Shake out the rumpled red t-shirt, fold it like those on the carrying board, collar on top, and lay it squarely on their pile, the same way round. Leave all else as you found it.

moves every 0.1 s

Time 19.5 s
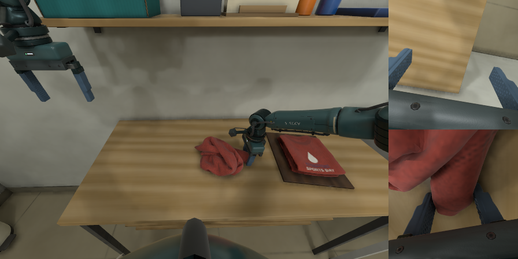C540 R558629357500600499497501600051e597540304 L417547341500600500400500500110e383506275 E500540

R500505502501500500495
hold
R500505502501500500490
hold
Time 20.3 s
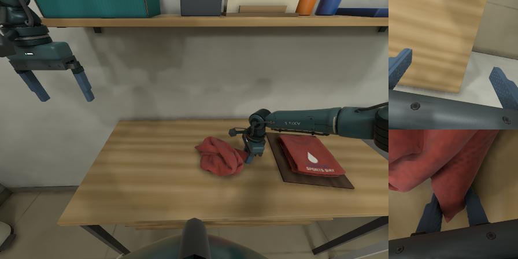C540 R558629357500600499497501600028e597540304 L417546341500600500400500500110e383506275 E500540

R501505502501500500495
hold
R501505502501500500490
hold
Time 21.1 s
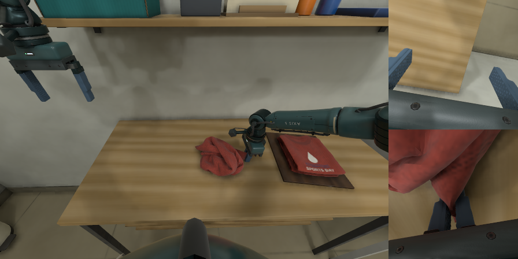C540 R558629357500600499497501600008e597540304 L417546341500600500400500500110e383506275 E500540

hold
hold
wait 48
R499500503503500502500
R497495503504500503500
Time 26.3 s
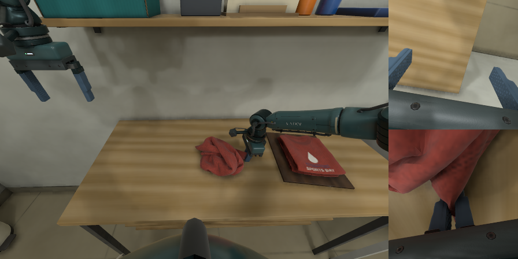C540 R558629357499600501497499600007e598539303 L417547341500600500400500500110e383506274 E500540

R494485501504500503500e507488495
R492475498504500503500e508482494
R490468498505500504500
R489465497504500503500
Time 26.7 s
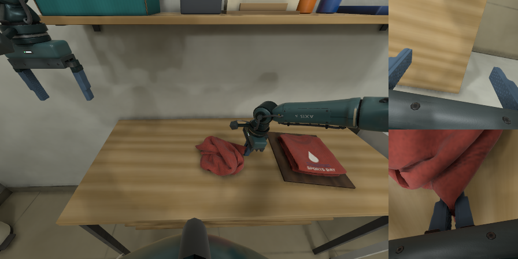C540 R554617357494599508498492600007e601532300 L417546341500600500400500500110e384506274 E500540

R488461497503500503500
R487460496503500503500
R488460497504500503500
R488461497504499504500
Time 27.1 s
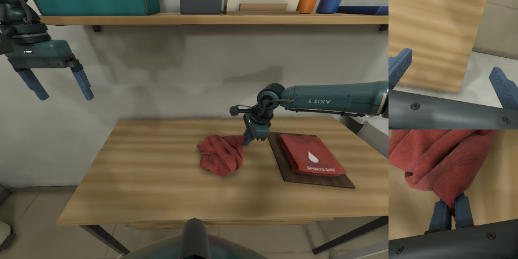C540 R549600355489599513498486599007e604525297 L417546341500600500400500500110e384506275 E500540

R487462496505500506500
R486462495506500508500e511487488
R486461494507500509500e512486486
R485459493508499509500
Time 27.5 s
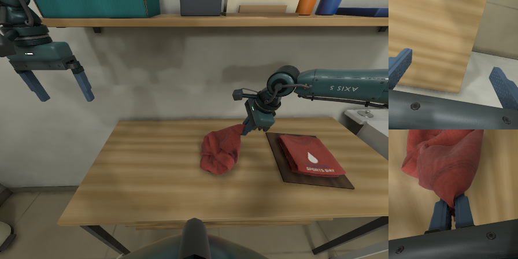C540 R543584353478595522500477597007e609520292 L417547341500600500400500500110e383506275 E500540

R484458492508500508500
R484456491508500508500
R484456490508500509500
R484455490508499509500
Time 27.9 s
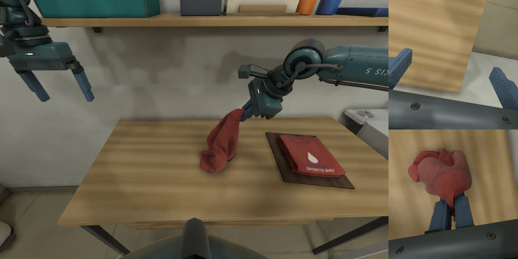C540 R536565349467588534503465594007e613516286 L417547341500600500400500500110e383506274 E500540

R484455491507499509500e505489488
R484455491507500509500e504489489
R485455492508500509500e503490490
R485456492508500509500
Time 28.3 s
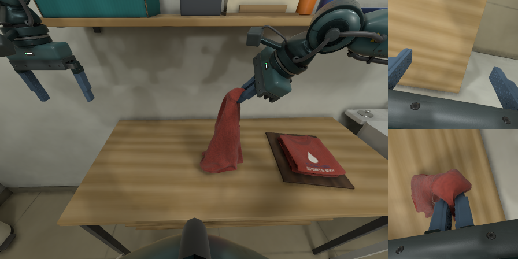C540 R529546345456578543508455589007e616512281 L417546341500600500400500500110e383506274 E500540

R486457494508499509500
R487458495507499509500
R488458496506499509500
R489457497506500509500e498490495
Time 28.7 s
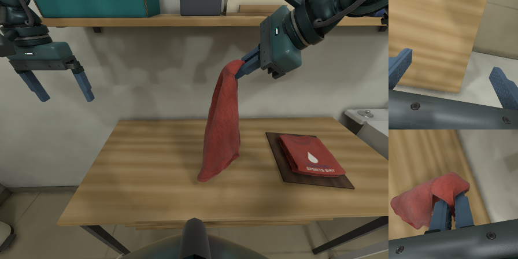C540 R524528343446567550514448584007e616509278 L417547341500600500400500500110e383506274 E500540

R488454497506499508500
R488453497505499508500
R488452497505499509500
R489454498505499509500
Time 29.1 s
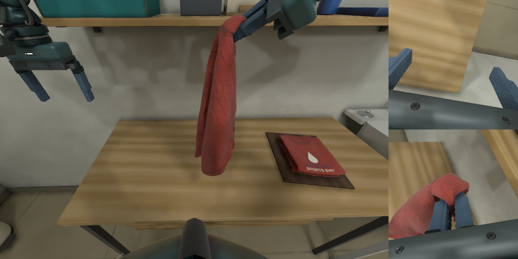C540 R519507342437556554519444580007e614504277 L417547341500600500400500500110e383506274 E500540

R490455497505499509500e494489499
R490458498505499509500e495489498
R492463498506499509500
R493470499506499508500
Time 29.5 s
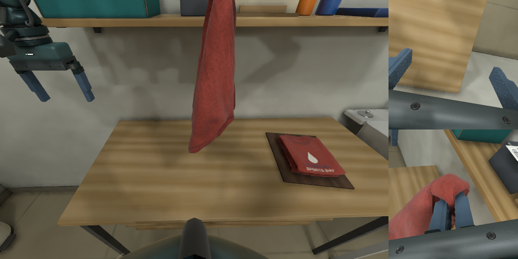C540 R515491341430543557526441576007e612501277 L417547341500600500400500500110e383506275 E500540

R495477499505499508500
R496484499505499508500
R499493500503500505500
R500498500501500502500
